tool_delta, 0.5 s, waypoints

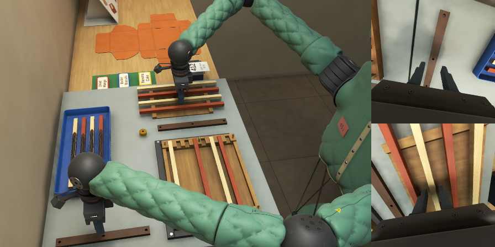R -16 935 1197, 0 100 0, -15 0 99, 28. L -226 888 596, 0 100 0, -16 0 99, 40. Camera 966, 0 67 75, 100 0 0

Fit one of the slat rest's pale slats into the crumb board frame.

R500501501500500500479 L500500500
